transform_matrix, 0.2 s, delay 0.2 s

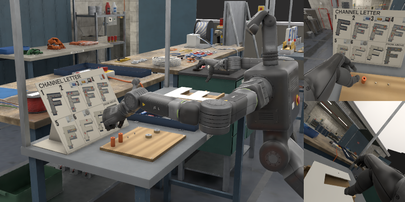R 489 -394 160, 60 -22 -77, 72 -26 64, 86, tips 15 -4 124, 21 98 125, 4 97 125, -12 98 122, -28 98 106. L 526 433 84, 24 -56 -80, -92 -38 -1, 6, tips 15 -32 124, 15 -61 125, 7 -43 74, -10 -40 66, -22 -39 60. Base. Camera -293 1635 566, 46 -85 -25, -88 -48 1
right matrix: 0.341 0.721 0.603 0.489 0.940 -0.261 -0.219 -0.394 -0.001 0.642 -0.767 0.160; gripper: 0.086; thumb: 0.015 -0.004 0.124; index: 0.021 0.098 0.125; middle: 0.004 0.097 0.125; ring: -0.012 0.098 0.122; little: -0.028 0.098 0.106
left matrix: 0.300 -0.924 0.239 0.526 -0.738 -0.383 -0.556 0.433 0.605 -0.010 -0.796 0.084; gripper: 0.006; thumb: 0.015 -0.032 0.124; index: 0.015 -0.061 0.125; middle: 0.007 -0.043 0.074; ring: -0.010 -0.040 0.066; little: -0.022 -0.039 0.060
base: 0.000 0.000 0.000

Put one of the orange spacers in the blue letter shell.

right matrix: 0.342 0.721 0.603 0.489 0.940 -0.261 -0.220 -0.393 -0.001 0.641 -0.767 0.160; gripper: 0.087; index: 0.021 0.097 0.125
left matrix: 0.315 -0.911 0.267 0.515 -0.698 -0.413 -0.585 0.482 0.643 -0.003 -0.766 0.069; index: 0.015 -0.062 0.125; middle: 0.006 -0.043 0.074; ring: -0.010 -0.041 0.065; little: -0.021 -0.039 0.059
